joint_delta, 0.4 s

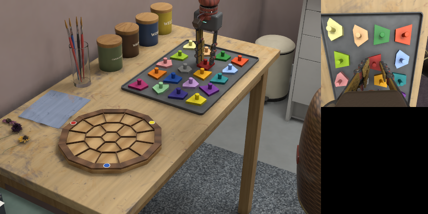R joints 41 36 25 77 0 41 68, 534 -429 889, 1 -1 -100, -95 32 -1, 34. Torso joints 263. Base. Camera 339 1233 1721, 18 -83 -53, -98 -21 0

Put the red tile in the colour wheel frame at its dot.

R500501501500500498500466 B500500500
